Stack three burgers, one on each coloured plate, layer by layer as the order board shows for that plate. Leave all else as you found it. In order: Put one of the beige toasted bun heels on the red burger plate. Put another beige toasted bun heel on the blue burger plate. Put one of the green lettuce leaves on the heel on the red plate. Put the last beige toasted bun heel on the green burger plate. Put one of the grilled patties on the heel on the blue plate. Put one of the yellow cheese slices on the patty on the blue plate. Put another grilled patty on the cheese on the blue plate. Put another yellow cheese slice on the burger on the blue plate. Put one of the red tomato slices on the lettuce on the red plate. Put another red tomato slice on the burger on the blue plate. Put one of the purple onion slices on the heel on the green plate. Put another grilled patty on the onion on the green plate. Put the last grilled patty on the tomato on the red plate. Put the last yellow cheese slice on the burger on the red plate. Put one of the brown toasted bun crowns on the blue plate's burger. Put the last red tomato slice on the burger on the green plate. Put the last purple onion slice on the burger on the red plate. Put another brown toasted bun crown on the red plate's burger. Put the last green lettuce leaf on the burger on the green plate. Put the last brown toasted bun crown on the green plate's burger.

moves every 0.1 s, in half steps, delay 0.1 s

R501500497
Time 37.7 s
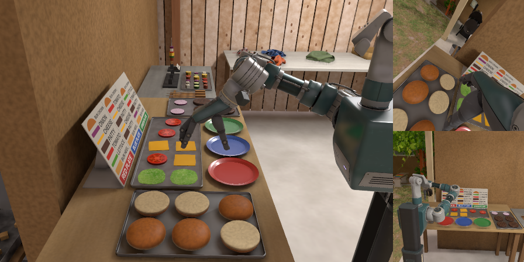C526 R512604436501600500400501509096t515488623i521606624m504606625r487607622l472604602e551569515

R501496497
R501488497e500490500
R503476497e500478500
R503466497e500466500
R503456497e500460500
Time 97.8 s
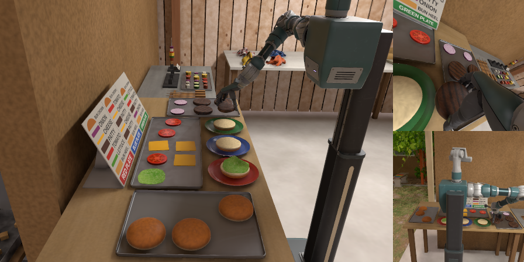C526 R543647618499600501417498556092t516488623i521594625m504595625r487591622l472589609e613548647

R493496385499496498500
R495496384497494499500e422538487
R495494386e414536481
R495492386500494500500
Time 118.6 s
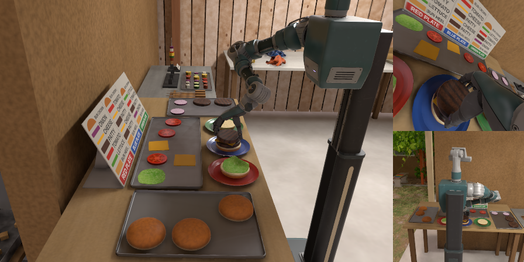C526 R539648541500600500405500532093t515493624i521600625m504601626r487596621l472596607e555578612

hold
R501496497t500510502i500495501m500499500r500501500l500502499
R502486499t500500499i500503499m500505498r500508499l500507496
R502476499t500491496i500510496m500510496r500514497l500510494
R502466499t500489495i500510496m500509496r500514497l500512493
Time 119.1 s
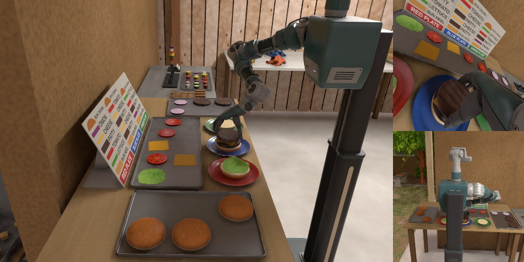C526 R539645541500600500405500532096t515490623i521606623m504607624r487605620l472602603e555577612

R503464497m500506498
R501474497t500496498
hold
hold
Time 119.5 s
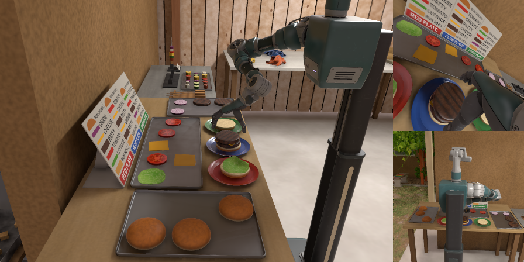C526 R539640541500600500405500531096t515481619i521613620m504613622r487613618l472610598e554575613

hold
hold
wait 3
R477502499500494500500t500505503i500494503m500495503r500494503l500491506e498484507
R447504498500490500500t500510505i500489505m500489504r500489503l500487508e495474512
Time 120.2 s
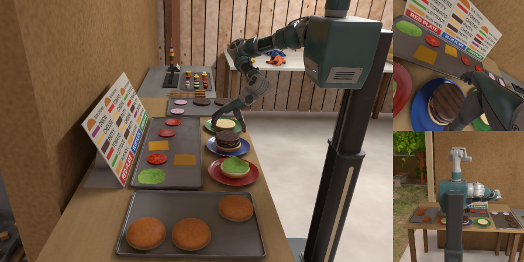C526 R538641541500600500405500530096t515482620i521611621m504611622r487612619l472608600e554574613

R420502498500486500500t500511505i500488505m500488503r500488503l500488507e495468512
R403502497501482502500t500511503i500490502m500489501r500490501l500492504e494468508
R392502498501480502500t500509501i500491500m500489500r500489500l501491504e491468505
R392504498499480503500t500510500i500489500m500488500r500488500l501489503e489472499
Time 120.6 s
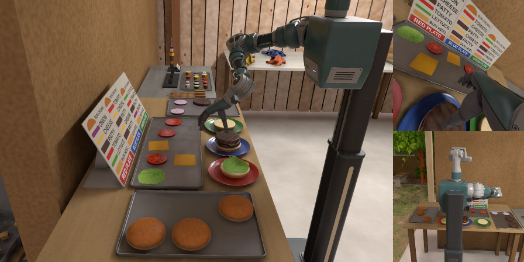C526 R515642541500600501401500517082t515497625i521594625m504594625r487594621l473591608e552568614

R392504498499480503500t500510500i500489500m500488500r500488500l500489502e487478493
R392506498501480502500t500510500i500488500m500488500r500488500l500489500e486486488
R390508497501480502500t500511500i500489500m500488500r500488500l500497500e481490479
R392510498500480500500t500510500i500494500m500495500r500495500l500497500e476490472
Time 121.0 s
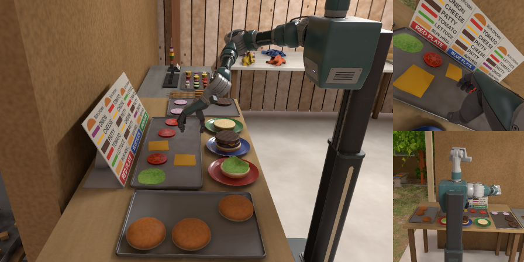C526 R495643540500600500400500504057t515509625i521581625m504580625r487580622l473580609e549564611

R394508498499480503500t500509500i500495500m500495500r500496500l500498500e475490468
R401508498499482503500t500501500m500498500
R420508498501484502500t501509499i500492499m500494499
R442504497501486502500t500503500i500498500m500499500r500499500
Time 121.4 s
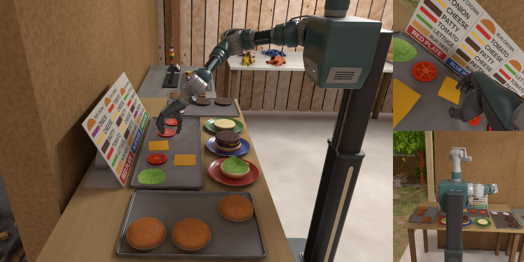C526 R472645540499600500401499490040t515519624i521573625m504574625r487577622l473578609e544563604

R472502496t501510499i500495500m500498500
R493500498t500498500i500502500m500502500
Ri500502500m500501500
hold
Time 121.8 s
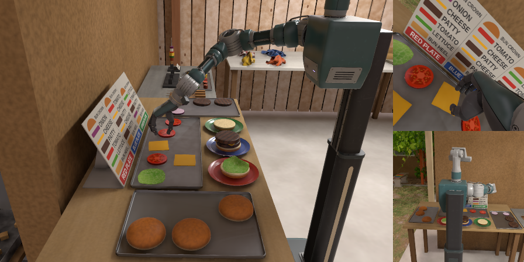C526 R470646540499600500401499488040t515519624i521575625m504575625r487576622l473578609e543563603

hold
hold
R501518497500498500500
R501538497500496500500
R501554497
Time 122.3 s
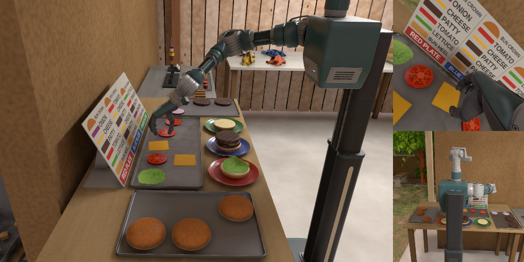C526 R470648540499600500401499487042t515518624i521575625m504575625r487576622l473578609e543565602

R501554497500498500500e498528482
R501546497e496520482
R501530497
R504514499
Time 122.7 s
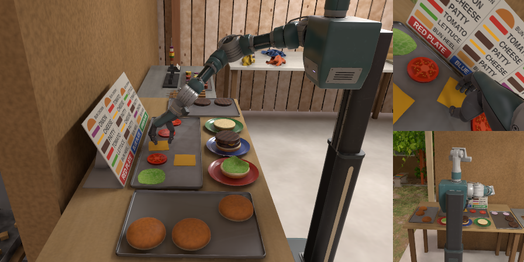C526 R470659540499600500401499485042t515518624i521575625m504575625r487576622l473578609e543570598

R504504499
hold
hold
Rt500505500i500495500m500496500r500495500l500496500
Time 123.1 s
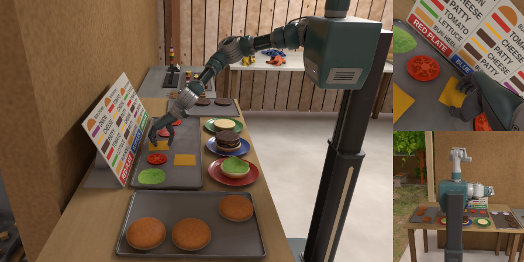C526 R470659540498600499401498485041t515518624i521575625m504575625r487576622l473578609e543570598

R504506499
Ri500495500m500495500r500495500l500496500
Rt500505500i500495500m500495500r500495500l500496500
Ri500494500m500496500r500495500l500496500
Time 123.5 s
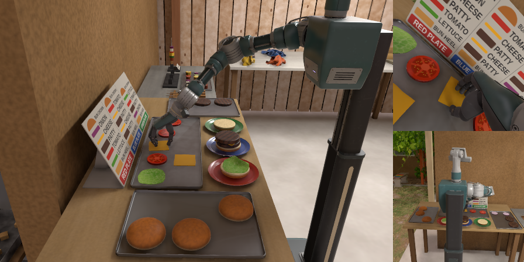C526 R469659540498600499401498485034t515522625i521573626m504569625r487569622l473572609e543570598

Rt500505500m500495500r500495500l500496500
Rt500505500i500498499m500495500r500495500l500495500
Rt500506500m500495500r500495500l500495500
Rm500495500r500495500l500495500
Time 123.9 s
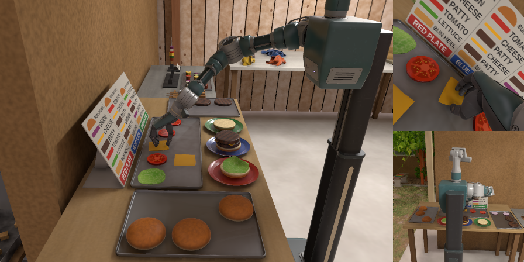C526 R470659540498600499401498485027t515525625i521571625m504564625r487563622l472567610e543570598

Rt500506500m500495500r500495500l500494500
Rt500507499i500501500m500495500r500495500l500494500
Rm500495500r500495500l500494500
Rt500508499m500495500r500495500l500494500
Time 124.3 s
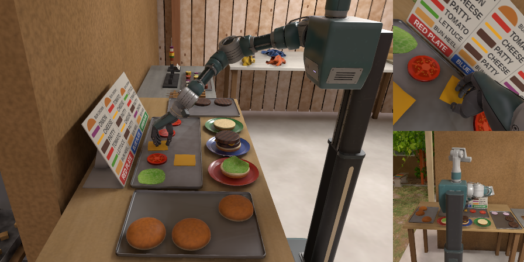C526 R470659539499600499401499485019t515530625i521571625m504558625r487556622l472558610e543570598

Rm500495500r500495500l500494500
Rt500505500m500495500r500494500l500494500
Rt500505500m500501500r500494500l500494500
Rt500505500r500495500
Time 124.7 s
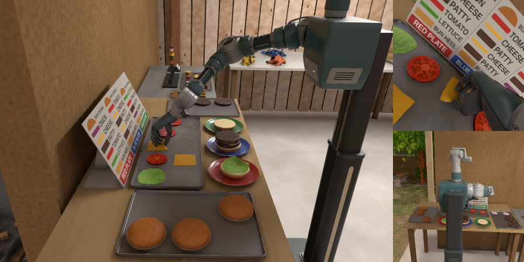C526 R469659539498600499401498485012t515536624i521571625m504556625r487549622l472551610e543570598

R506504500t500505500m500501500l501497499
R504492501t500505500i500501500
R504476501t500505500
R504452499t500506500
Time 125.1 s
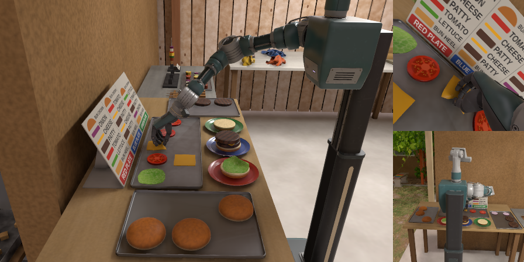C526 R470657540499600500401499485008t515541625i521572625m504557626r487547622l473549609e543569599

R503436497t500506500
R503436497
R504450499t500502498i500499500m500498499r500512500l499510501e497468509
R502472499t501506497i500494500m500495499r500510500l500510500
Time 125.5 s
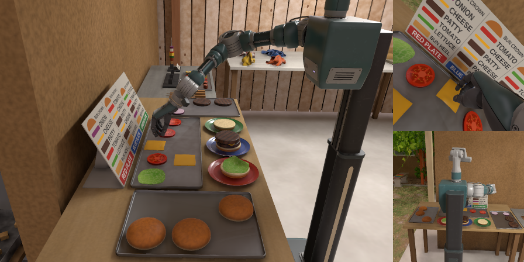C526 R470645540499600499401499485002t515546624i521572625m504556625r487549622l472551609e543563603

Rt500497500i500496500m500495500r500501500l500502500
Ri500496500m500496500
Ri500496500
R501498497t500490500i500491500m500507499r500507499l500506500
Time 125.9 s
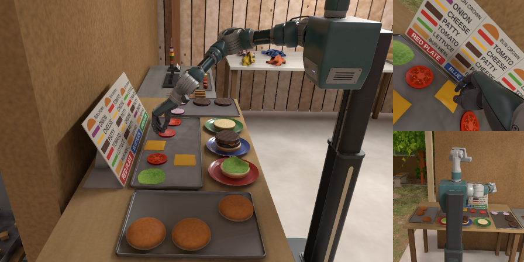C526 R470644540499600500401499485000t515544624i521565625m504552625r487551622l472553609e543561603

R495492497500508500500t500485500i500498500m500512500r500515501l500512500
R485486499500518500500t500482500i500506500m500516500r500518500l501513500
R480500498500526500500t500482500i500514500m500517500r501517500l500516500
R481518500501528502500m500512500r501510499l500513500
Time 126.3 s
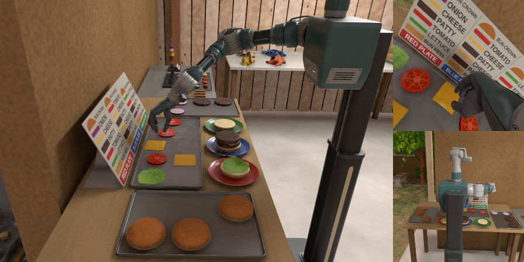C526 R467643540499600499400499496029t515525624i521569625m504569625r487570622l473569609e541562600

R489520499501518502500r500506500l500509500
hold
hold
hold
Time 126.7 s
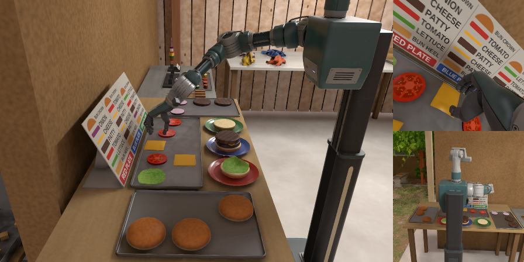C526 R465646540498600500400498504041t515519624i521576625m504575625r487576622l472578609e541564598

hold
hold
R503518497
R505538496502498499500
R507554496
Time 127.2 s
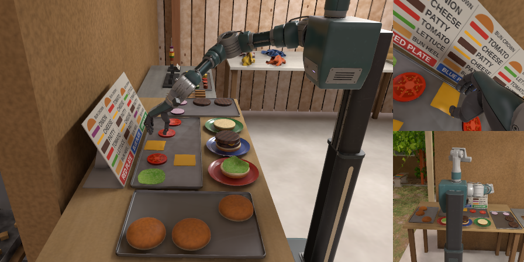C526 R465648540498600500400498504041t515519624i521576625m504575625r487576622l472578609e541567597

R505554496500498500500e500526481
R504544499
R502530499
R504516499
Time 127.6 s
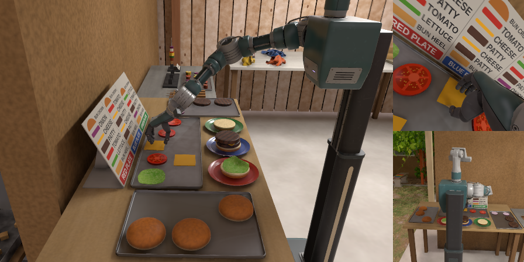C526 R466659540499600500400499503041t515519624i521576625m504575625r487576622l472578609e541571594

hold
hold
R501506497t500503500i500498500m500498500r500497500l500498500
R502508499t500505500i500496500m500496500r500495500l500496500
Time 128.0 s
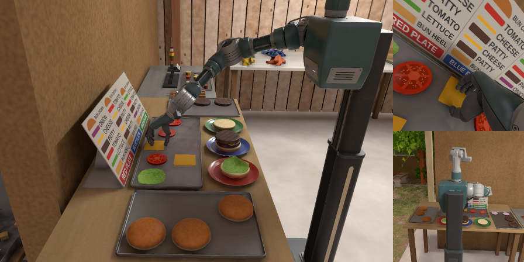C526 R466659540498600500400498503041t515518624i521575625m504574625r487574622l472576609e541572593

R504508499i500496500m500496500r500494500l500496500
Ri500495500m500496500r500494500l500495500
Rt500505500i500495500m500496500r500494500l500495500
Rt500505500i500495500m500496500r500494500l500495500
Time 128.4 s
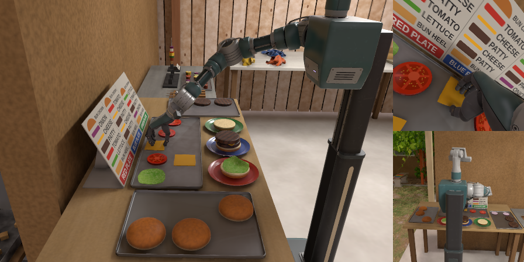C526 R465659540498600500400498503036t515520624i521572626m504570625r487567622l472571609e541572593

Rt500505500i500494500m500495500r500494500l500495500
Rt500506500i500494500m500495500r500494500l500495500
Rt500506499i500498499m500495500r500494500l500495500
Rt500506499i500499499m500495500r500494500l500494500
